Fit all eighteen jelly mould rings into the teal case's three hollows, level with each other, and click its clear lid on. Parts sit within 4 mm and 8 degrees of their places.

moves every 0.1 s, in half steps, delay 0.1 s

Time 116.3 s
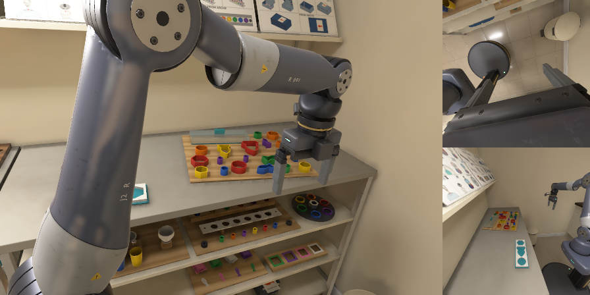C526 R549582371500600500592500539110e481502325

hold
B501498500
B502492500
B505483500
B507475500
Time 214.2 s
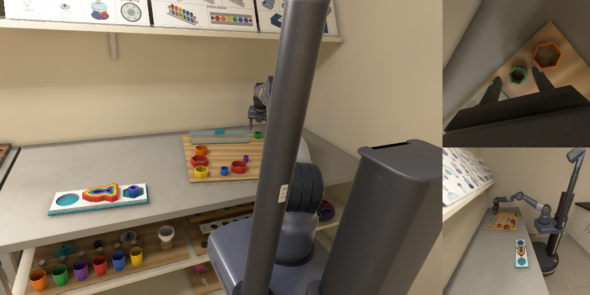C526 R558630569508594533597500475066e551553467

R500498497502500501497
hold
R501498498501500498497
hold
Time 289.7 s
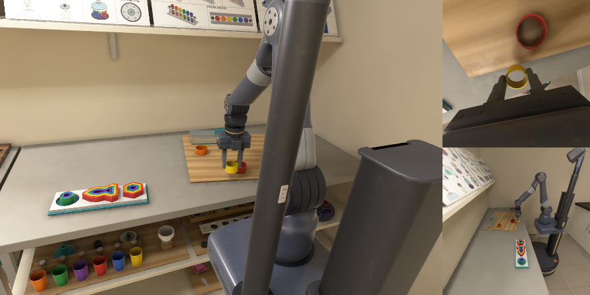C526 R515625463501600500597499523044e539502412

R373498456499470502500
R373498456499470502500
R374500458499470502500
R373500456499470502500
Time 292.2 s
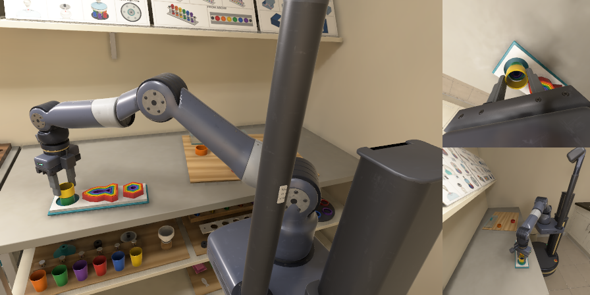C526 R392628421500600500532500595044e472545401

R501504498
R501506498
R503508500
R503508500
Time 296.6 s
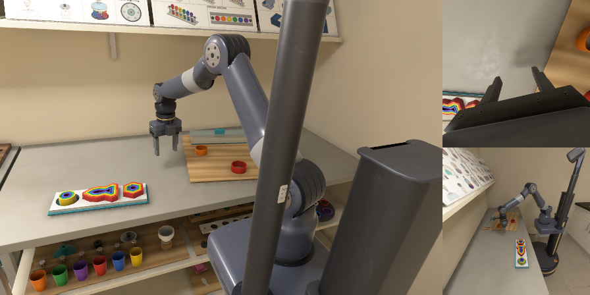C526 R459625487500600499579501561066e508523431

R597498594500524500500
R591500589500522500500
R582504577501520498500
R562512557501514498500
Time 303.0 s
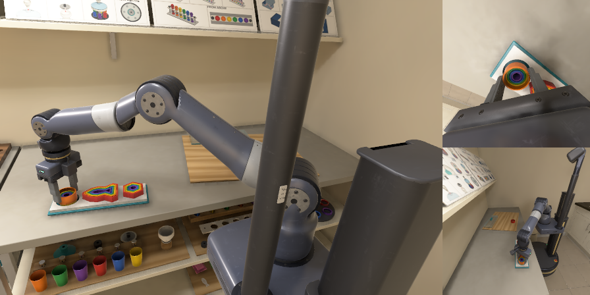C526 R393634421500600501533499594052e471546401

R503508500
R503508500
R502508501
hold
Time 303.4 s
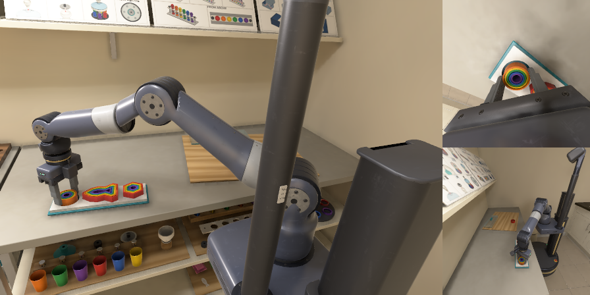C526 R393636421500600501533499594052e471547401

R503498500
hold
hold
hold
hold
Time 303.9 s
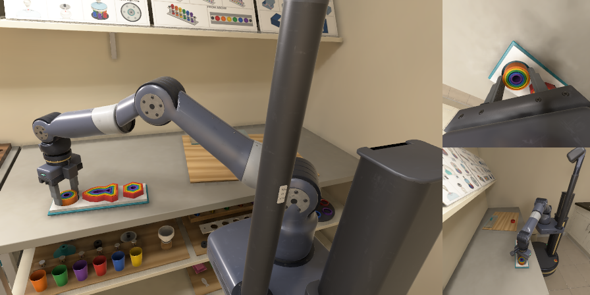C526 R393636421500600501533499594052e471547401

hold
R500498500500500500510
hold
R503498500
hold
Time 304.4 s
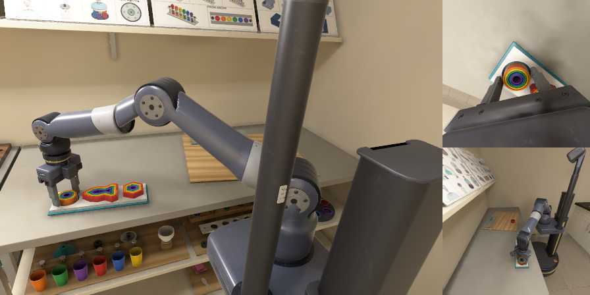C526 R392636421500600501533499594062e470547401

hold
R503484500
R504466501
R520452507500504500500
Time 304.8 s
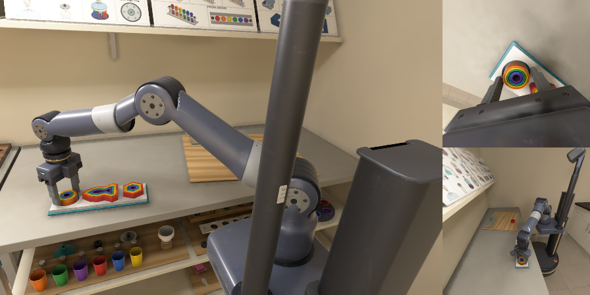C526 R393634421500600501533499594062e471546401

R540446517500508500513
R569456532500514500500
R596478542500522500500
R613494550500526500500
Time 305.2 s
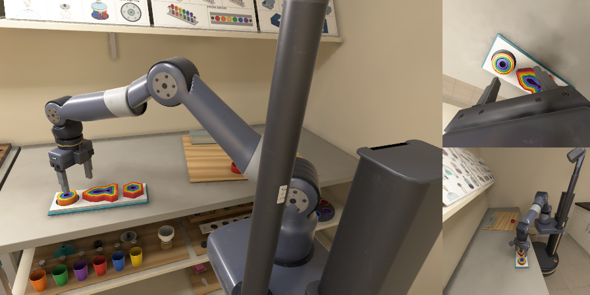C526 R403625426500600501541499591075e478536403

R620498553500526500500
R622498557500526500500
R622498557500526500500
R625498557498528499500
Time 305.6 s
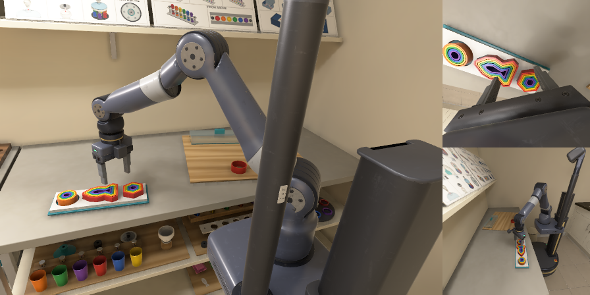C526 R429624438499600501558500581075e493521407

R625500557498528499500
R621500556500526500500
R622498554501526498500
R623498556501526498500
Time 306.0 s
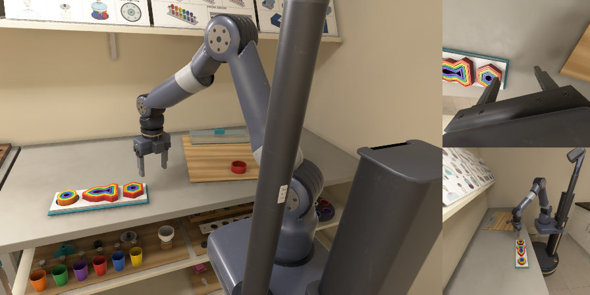C526 R456624450499600500573501568075e508512411

R624498558500526500500
R622498557500526500500
R622500557501528498500
R622500557500528497500
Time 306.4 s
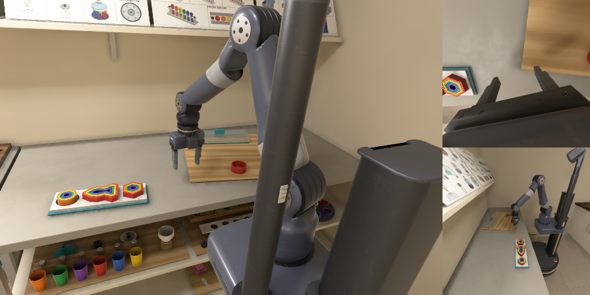C526 R482624462499600500586501552075e521507415

R622498557500526497500
R622498557501526498500
R624500558501526498500
R611502552500524500500
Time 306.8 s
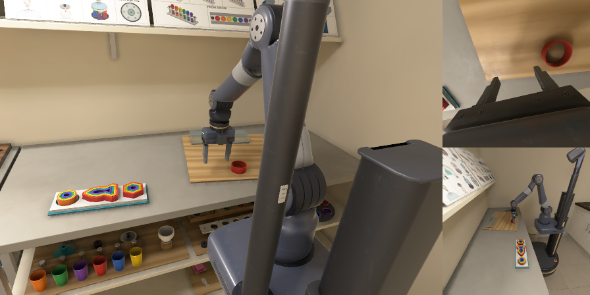C526 R509624475499600500594501533075e532506419

R598506546501522498500
R571514536501516498500
R543520523500508497500
R520520510500504497500
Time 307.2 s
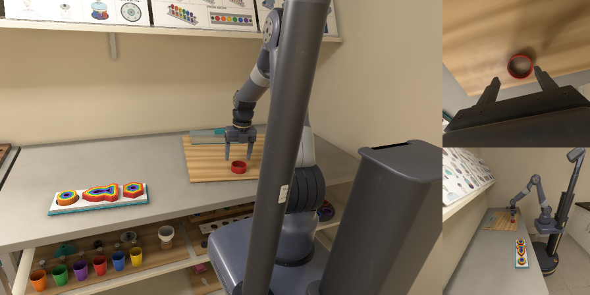C526 R527627483499600500598501519075e540507424

R508518503
R502510501
hold
hold
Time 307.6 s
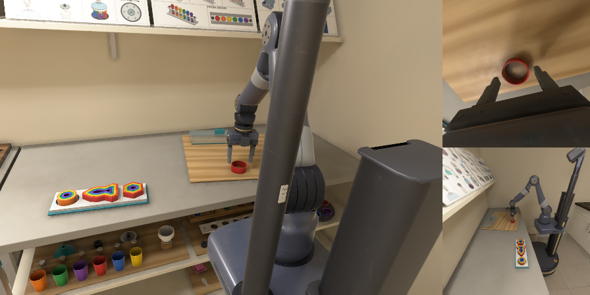C526 R529630484500600500598500518075e540509427

hold
hold
hold
R498500499
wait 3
R501508498
R501518498502500501497
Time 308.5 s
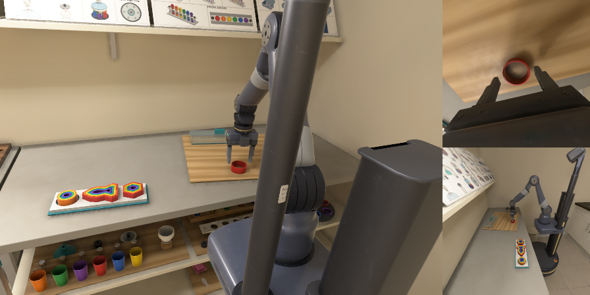C526 R528630484500600500598500518075e540509427

R503524500502500501496
R503524500
R501518498500500500497
R501510498
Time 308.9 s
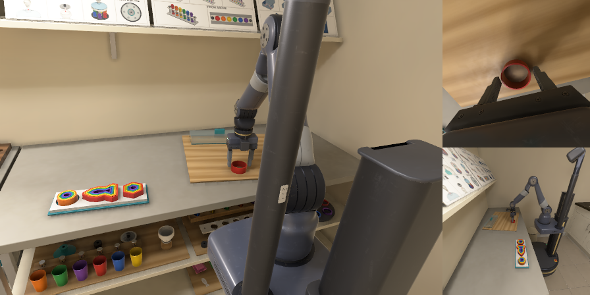C526 R528635484500600501598500518071e540510430

R500504500500500500497
hold
R501498498500500500497
R501498498
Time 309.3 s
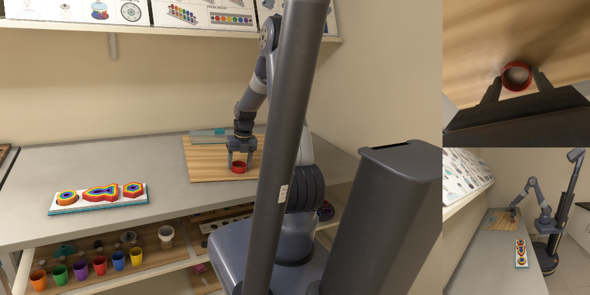C526 R528636484500600500598500518065e539511432

R501498498500500500497
hold
hold
R498496499
R494482495500498500500
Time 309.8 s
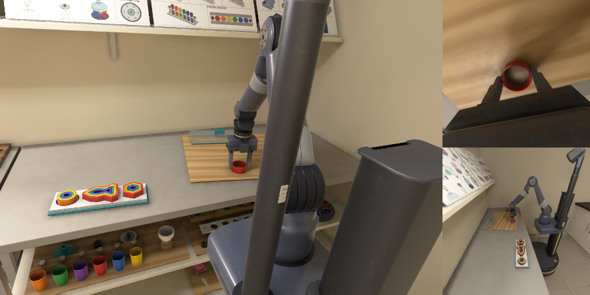C526 R528636484500600500598500518061e539511431

R483466490500496500500
R455452476500490500500
R427448465500484500500
R401464452500478500500
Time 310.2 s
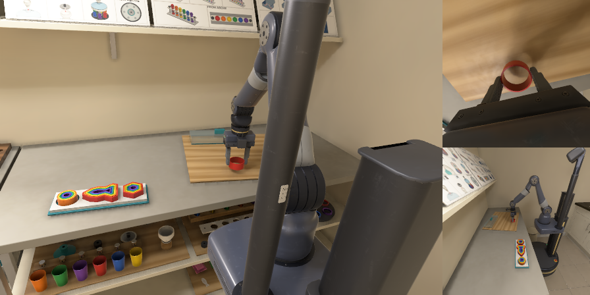C526 R523630482500600500598500522061e538508426

R382484444500474500500
R373496439499472502500
R373498439499470502500
R375500440499472502500
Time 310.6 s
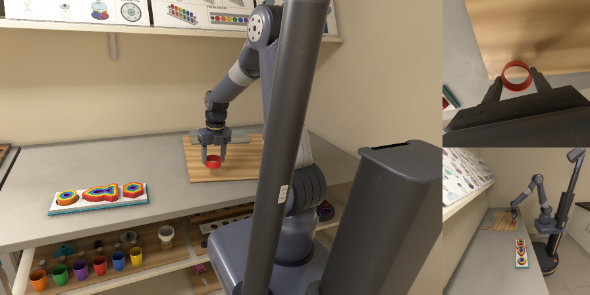C526 R499625470500600501592499540061e529506418

R370500440499472502500
R372500441500472503500
R373500439499470502500
R370500440499470502500
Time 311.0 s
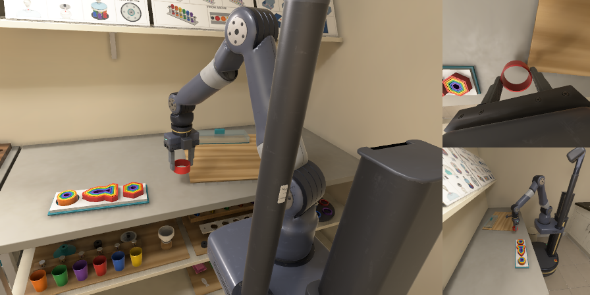C526 R471625458500600501581499558061e517508414

R372500441500472500500
R372500441500472500500
R375498440499472502500
R372498441500472503500
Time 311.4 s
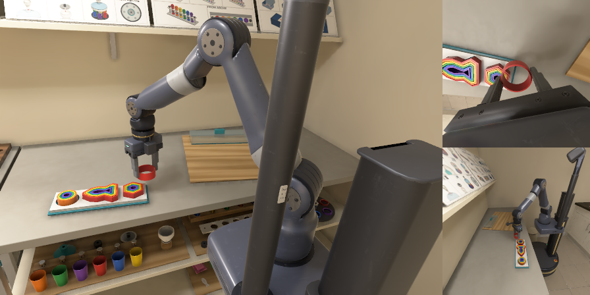C526 R443625445501600501567499574061e502515410

R373500442500472503500
R375500440499470502500
R378498443499472502500
R387500447499476502500
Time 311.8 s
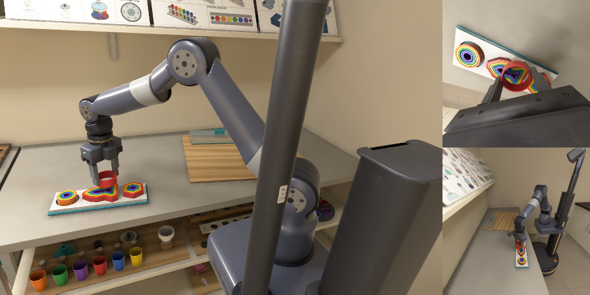C526 R416625432500600501549499587061e486526405

R405506456500478500500
R434510468502484501500
R462514481500492503500
R485510494
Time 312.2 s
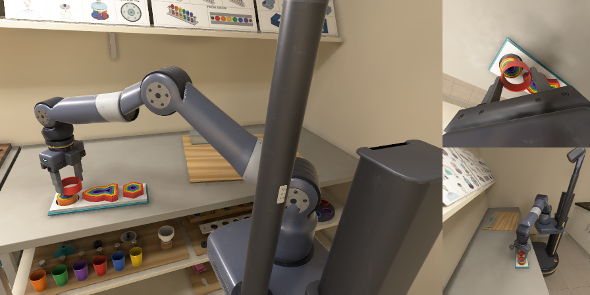C526 R394626422501600501535499594061e473542401

R497508498
R503504500
hold
hold
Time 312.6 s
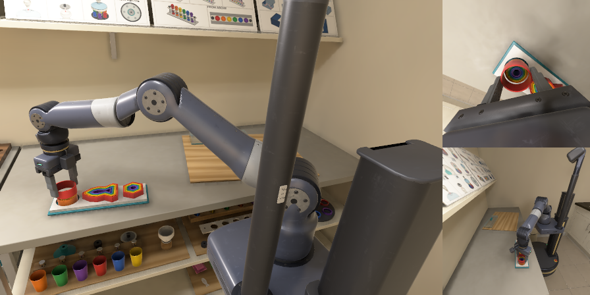C526 R392628421500600501534499594061e472544401

R503498500500498500500
hold
hold
hold
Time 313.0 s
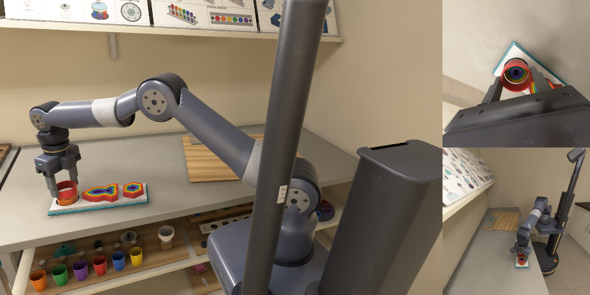C526 R392628421500600501533499594061e472544401

hold
hold
hold
R503496500
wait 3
R503500500
R504502498
R504504498
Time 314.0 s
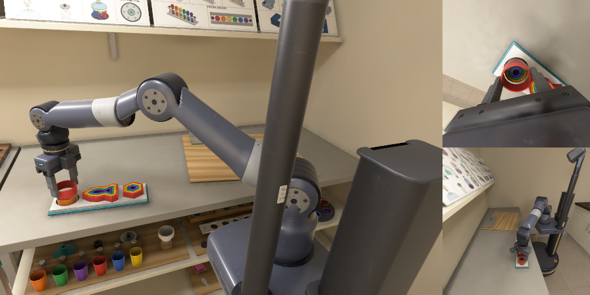C526 R393628421500600501533499594061e472544401

R503506500
R503508500
R503508500
R503498500
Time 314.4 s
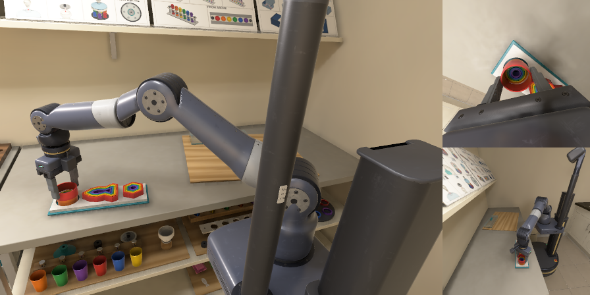C526 R393630421500600501533499594061e472544401

hold
hold
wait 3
R503492500
R503488500
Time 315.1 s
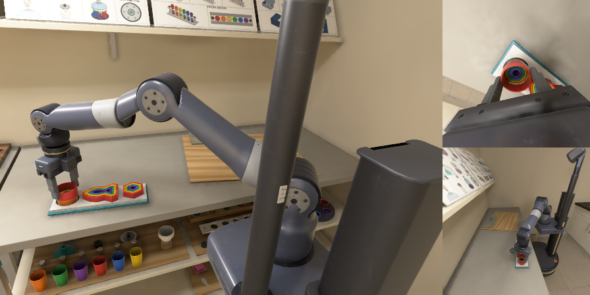C526 R393630421500600501533499594061e472544401

R503490500
hold
hold
R501498498
R501500498502500501500
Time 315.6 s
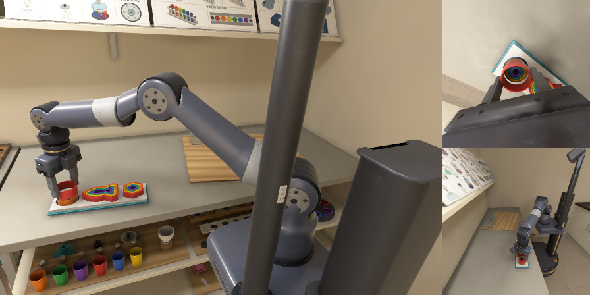C526 R393628421500600501533499594061e472544401

R501502498502500504500
R503506500
R503508500
R503508500
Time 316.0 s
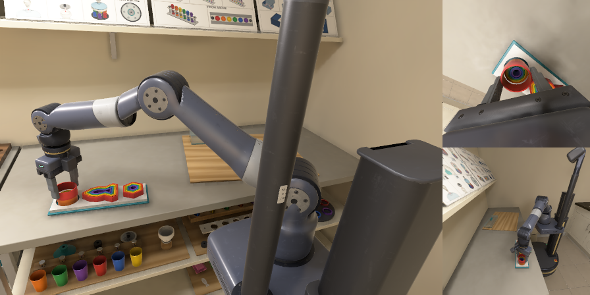C526 R393630421498600502533499594061e472543401

R503508500
R503508500
R500508500
R500508500
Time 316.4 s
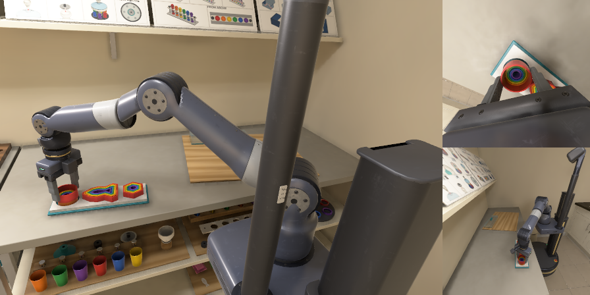C526 R393632421498600502533499594061e472544401

R503508500
R503508500
R503508500
R503508500
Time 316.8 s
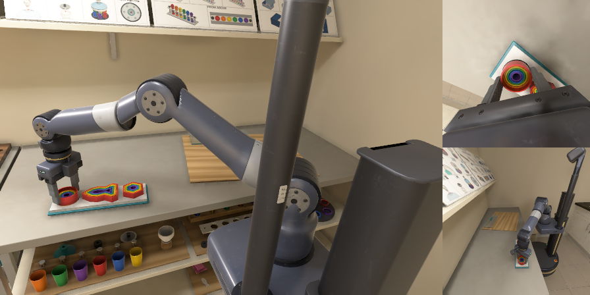C526 R393634421498600502533499594061e471545401

R503508500
R502508501
R502508501
R503504500502502501496
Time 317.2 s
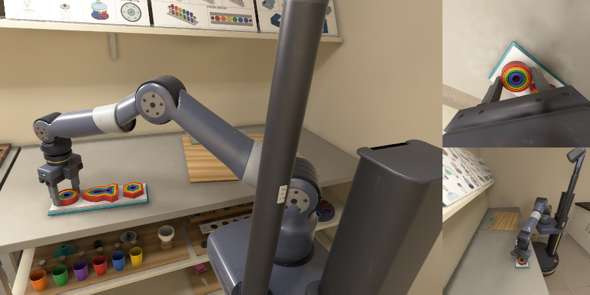C526 R393636421498600502533499594061e471546401

R503500500502500501509
R501500498500500500500
hold
hold
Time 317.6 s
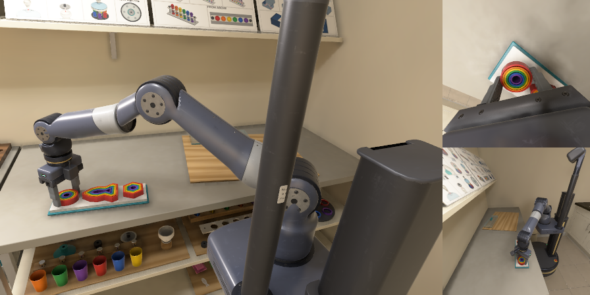C526 R393636421498600502534499594061e471546401

R503500500
hold
hold
R503500500500500500510
R503500500500500500508
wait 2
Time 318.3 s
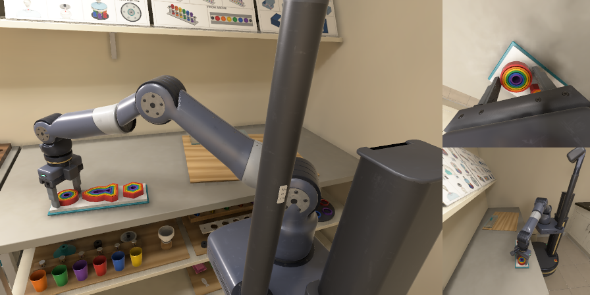C526 R393637421498600502534499594069e471546401

R503490500
R503474500
R506452502
R511434508500502500500
R525428526502506501500
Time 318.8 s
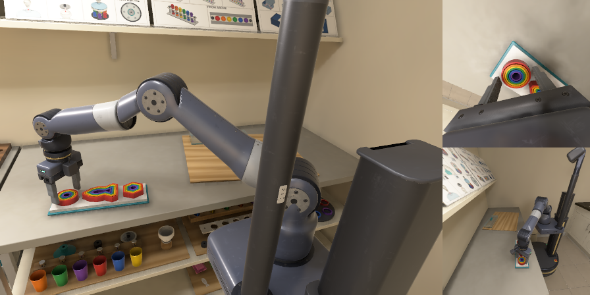C526 R393632421498600502534499594069e472544401

R544440548503510500500
R564460571503516500497
R581482591502520501500
R591494601502522501497
